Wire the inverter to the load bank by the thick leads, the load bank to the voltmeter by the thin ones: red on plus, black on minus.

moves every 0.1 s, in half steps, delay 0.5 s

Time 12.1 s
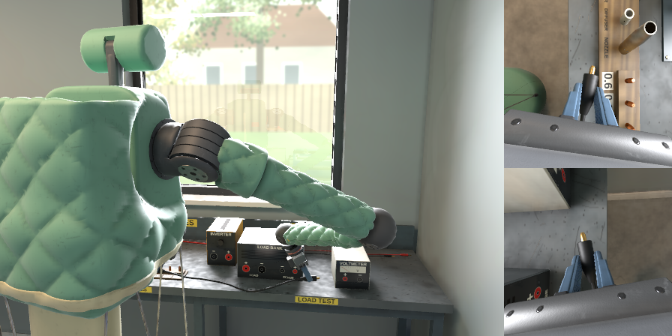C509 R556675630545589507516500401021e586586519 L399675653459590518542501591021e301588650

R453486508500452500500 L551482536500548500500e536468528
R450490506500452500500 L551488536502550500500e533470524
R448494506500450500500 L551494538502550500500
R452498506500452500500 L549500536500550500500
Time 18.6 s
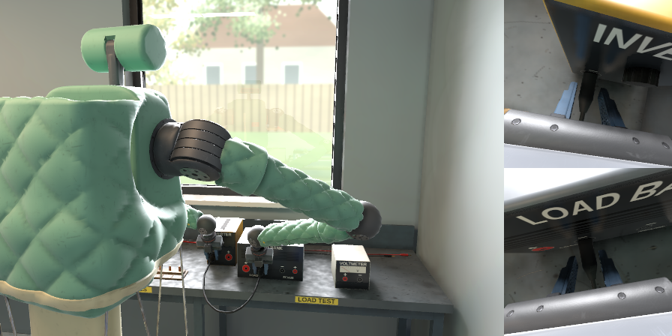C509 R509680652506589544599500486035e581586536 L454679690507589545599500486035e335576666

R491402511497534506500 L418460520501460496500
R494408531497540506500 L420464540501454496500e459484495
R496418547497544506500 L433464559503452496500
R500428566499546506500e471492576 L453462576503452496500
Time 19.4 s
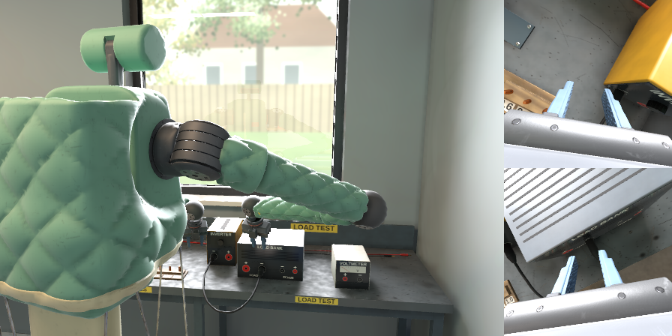C509 R507648651514591538589505455035e584578536 L432662692493588546597496523047e318570664

R501484526502516500500 L504482532502486498500
R499492510 L503488512
R500494500 L502494502500498500500
hold
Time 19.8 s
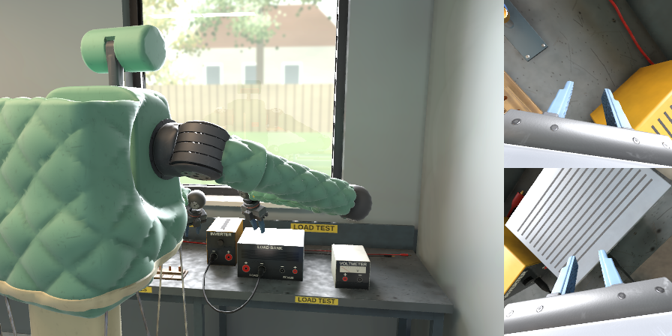C509 R508636669523592531568508427035e576576555 L427655712481588543583492554047e319567666

hold
hold
hold
R500500498 L502496498
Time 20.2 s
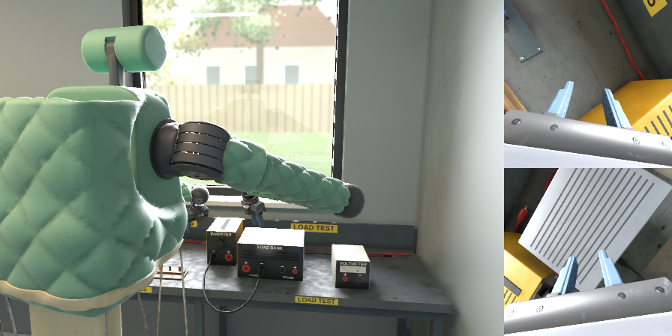C509 R508634673525592530563508422035e574576559 L428653717479588542580491560047e321567666

hold
hold
hold
B500502500
B502508502
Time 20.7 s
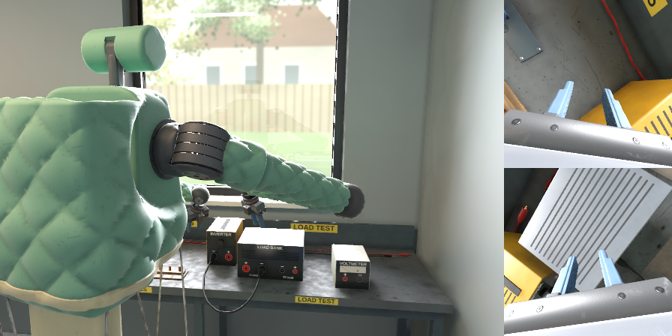C509 R508634673525592530563508423035e574576559 L428653717478588542579491560047e321567666

R500498498 B504517504
B506526505
B509535506
B510541508
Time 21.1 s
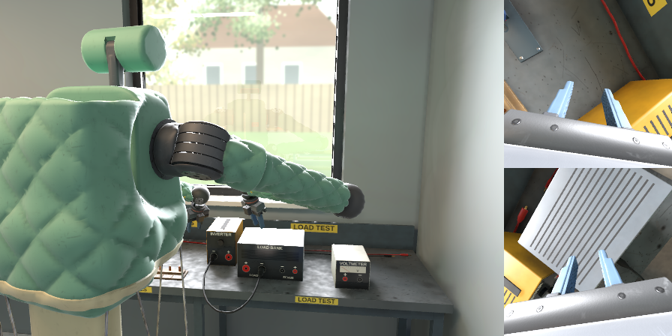C509 R508634673525592530563508423035e574576559 L428653717478588542579491560047e321567666

B511546509
B512550510
B512553511
B512554511
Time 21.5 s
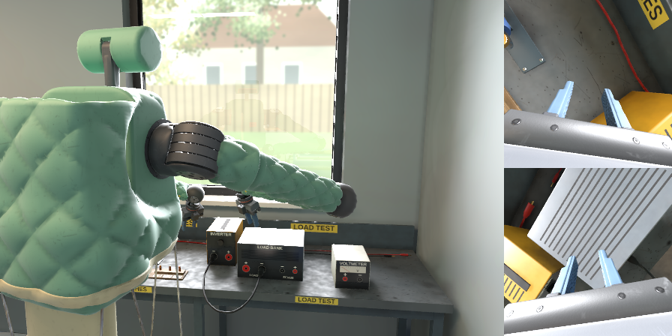C509 R499635679524592531564509423035e568577565 L419652722478588542579491561047e314567670

B512553511
B512552511
B512547510
B511543509
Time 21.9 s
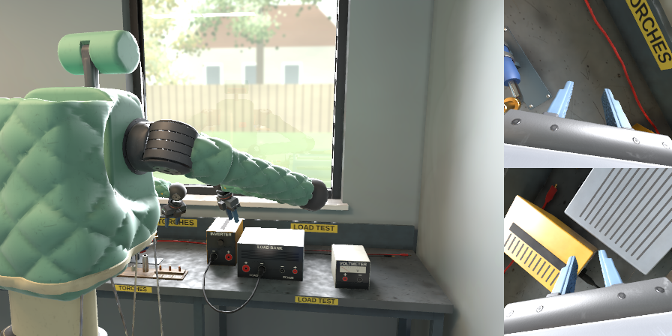C509 R476635696524592531566508425035e549577581 L394653736477588541577491563047e293567680

B508536507
B506528506
B505519504
B503510502
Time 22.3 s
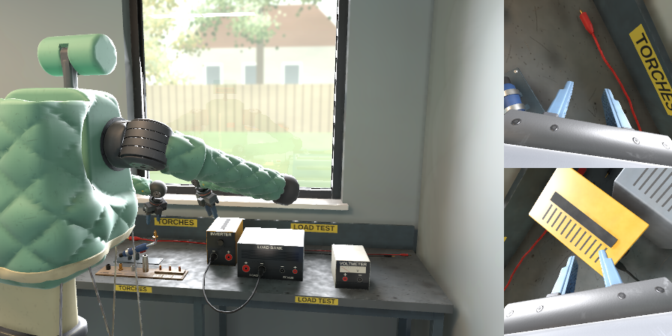C509 R447634714523592532569508428035e523576604 L364653751475588540575491566047e262567692

hold
hold
hold
hold
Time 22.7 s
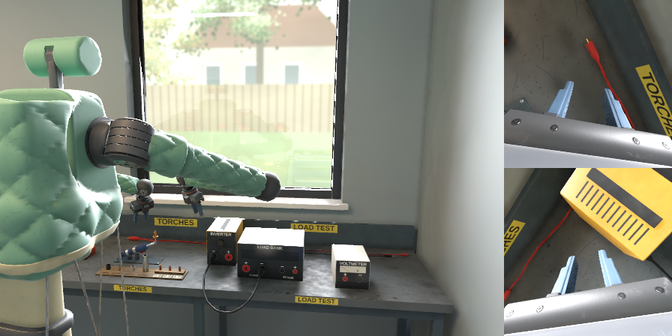C509 R433634722522592532570508429035e511576614 L349653758475588540573491567047e248567698

hold
hold
hold
hold
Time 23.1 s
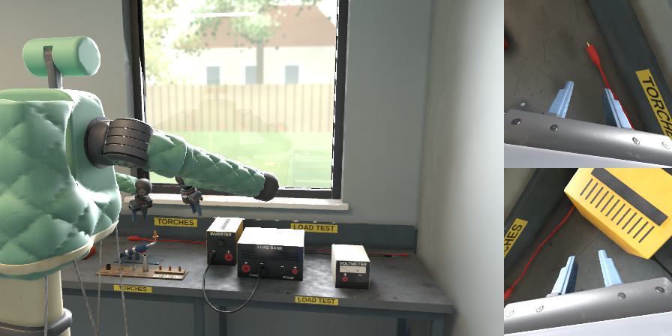C509 R433635722522592533570508429035e510576615 L349652758474588540573491567047e247567698

hold
R501492506500506500500 L498500502500496500500
R496488521502512500500 L495504511502490500500
R493480539502518500500 L490510519502482500500
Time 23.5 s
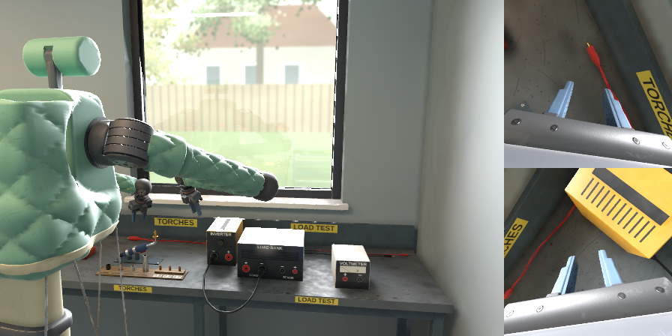C509 R432635723522592532570508429035e509577615 L348653759475588539573491567047e247567698

R493472555502526500500 L485516528504476498500
R489466572504536500500 L480522535504470498500
R488462582506540497500 L478524537504466498500
R486460584508542497500 L479524539504462498500
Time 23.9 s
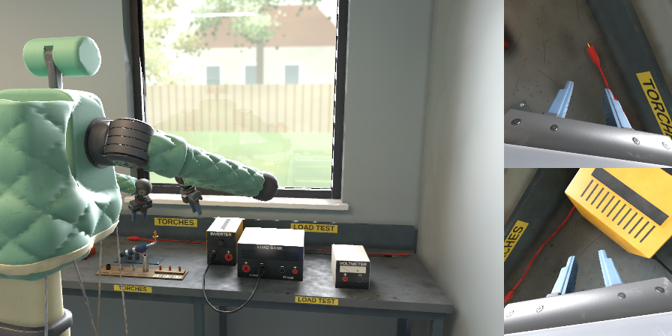C509 R432633725524592532567509426035e508577617 L348653760473588539571491570047e248567698

R486462582508542497500 L478524537504462498500
R488460580507542495500 L480524533504464500500
R489460574507540495500 L480522533504466500500
R489464562505536495500e418464567 L483520528502472498500
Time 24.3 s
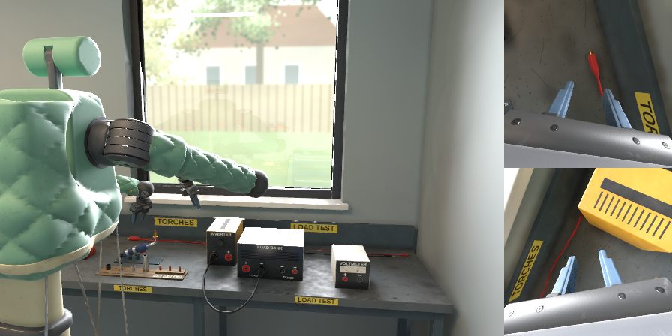C509 R430628738530591528550510414035e500576626 L345658767467588535556488582047e251570698

R490468552505532495500e423456562 L487516524502476498500
R492474535503522496500 L492508517502482500500
R496484517502512498500 L497504508502488500500
R501490506502506500500
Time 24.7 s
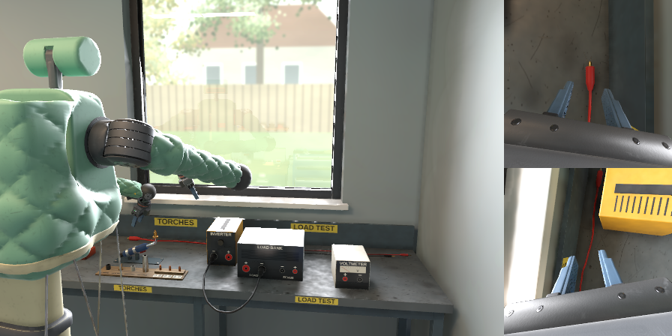C509 R427621757541589520520513403035e484572642 L340664776460588527531486594047e257575699

L500496498
hold
hold
hold
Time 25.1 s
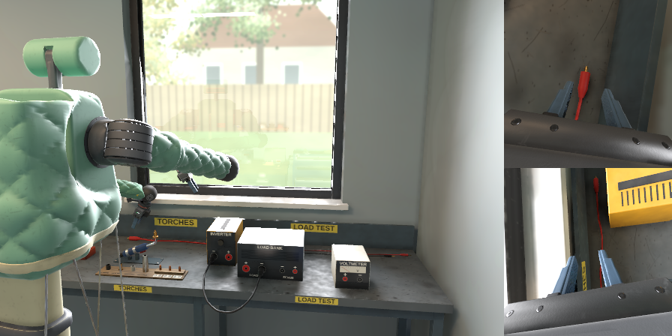C509 R425615768547587513499515401035e470564654 L337669781457588520514485598047e263578699

hold
hold
L500496496
hold
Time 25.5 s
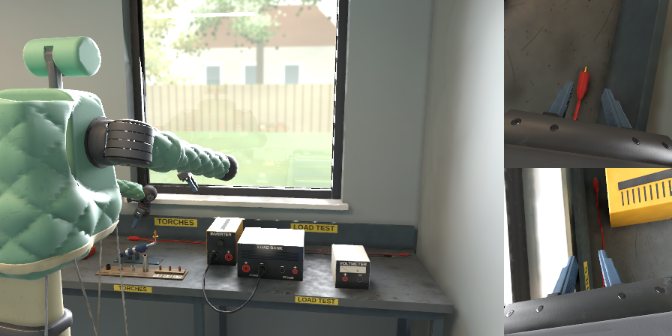C509 R425615768547587513499516401035e469564654 L337668781457588520513484598047e263578699

hold
hold
L500506498496500500496
L498518498494500501500
L494536499490500501500
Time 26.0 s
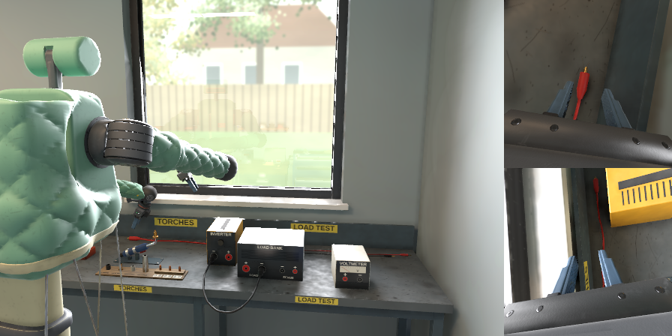C509 R425615768547587513499516401035e469564654 L337669781457588520513484598047e262578699

L492548501486500502500
L494554501484498502500
L494554499486498502500
L496542497492500501500
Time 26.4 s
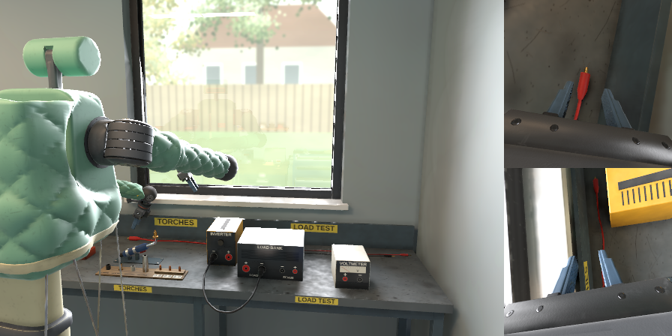C509 R425615768547587513499516401035e469564654 L336671781457588518513487598043e264579699

L496530497496500500500
L500514498
R500496496 L502506498
L500500498
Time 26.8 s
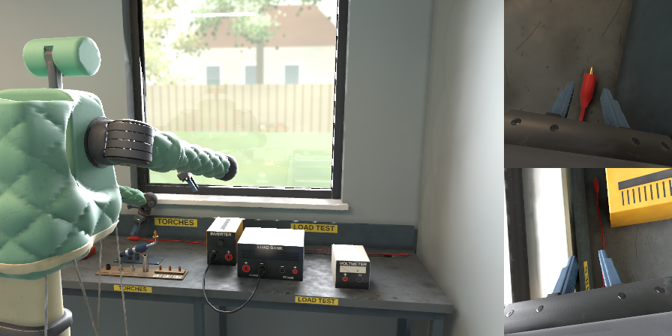C509 R425615768547587513499516401035e469564654 L335682782455589508512497599043e269583699

hold
L500496498500500500460
L502496498500500500460
L501496496500500500460
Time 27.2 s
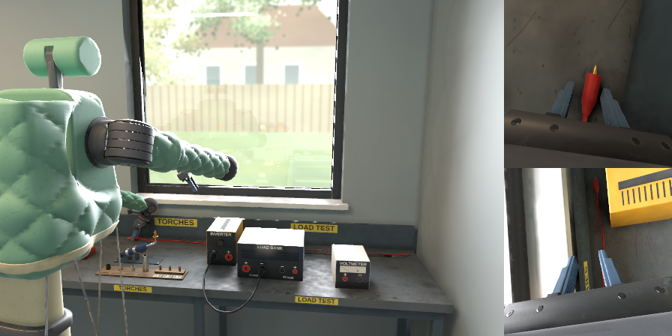C509 R425615768547587513499516401035e469564654 L334688782455589505512500599043e274587698

L501496496500500500478
hold
hold
R502500498 L495490495
